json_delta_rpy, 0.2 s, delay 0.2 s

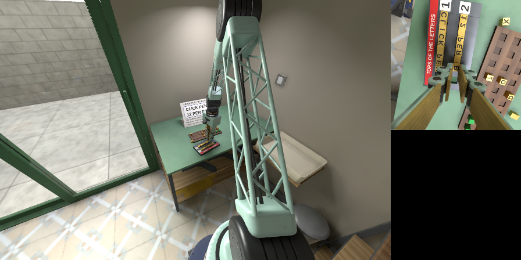R 702 -295 61, 0 0 -100, 99 13 0, 13. Base. Camera 56 171 804, 68 -35 -64, -46 -89 0

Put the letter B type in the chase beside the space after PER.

{"arm": {"position": {"x": -0.5, "y": 0.2, "z": -4.7}, "grip": 0.00}}
